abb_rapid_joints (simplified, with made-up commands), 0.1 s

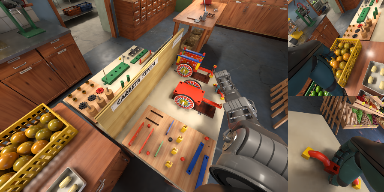R joints -8 56 36 36 12 -70 83, 117 -923 866, 0 1 -100, -71 -71 -1, 32, tips 15 23 124, 23 69 125, 6 70 125, -10 40 66. L joints 38 77 5 113 98 -97 2, 420 401 1341, 0 0 -100, -88 47 0, 96, tips 15 12 123, 21 -106 124, 4 -106 125, -13 -107 122. Torso joints 529. Base. Head -48 55. Camera 209 -54 1603, 39 -43 -81, -74 -67 0
T_ROB_R: MoveAbsJ [-7.6,56.5,36.4,36.3,12.4,-69.9,83.1], v10, fine, tool0;
T_ROB_R: g_MoveTo 32.1;
T_ROB_R: Set_thumb [15.2,22.7,124.2];
T_ROB_R: Set_index [23.2,69.4,125.1];
T_ROB_R: Set_middle [6.1,70.3,124.8];
T_ROB_R: Set_ring [-9.8,40.5,65.9];
T_ROB_L: MoveAbsJ [38.2,77.3,5.2,113.2,97.6,-97.2,1.9], v10, fine, tool0;
T_ROB_L: g_MoveTo 96.0;
T_ROB_L: Set_thumb [15.1,12.0,123.1];
T_ROB_L: Set_index [21.1,-105.7,124.2];
T_ROB_L: Set_middle [4.0,-106.2,125.3];
T_ROB_L: Set_ring [-12.5,-106.9,121.5];
Set_torso [528.9];
Set_base [0.0,0.0,0.0];
Set_head [-47.6,54.6];

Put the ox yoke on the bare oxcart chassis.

T_ROB_R: MoveAbsJ [-7.2,56.5,36.2,35.9,12.3,-69.7,83.1], v20, fine, tool0;
T_ROB_R: g_MoveTo 25.2;
T_ROB_R: Set_thumb [15.2,25.9,124.2];
T_ROB_R: Set_index [23.2,65.4,125.1];
T_ROB_R: Set_middle [6.1,66.3,124.8];
T_ROB_R: Set_ring [-9.9,40.6,66.4];
Set_base [-0.2,0.0,0.0];
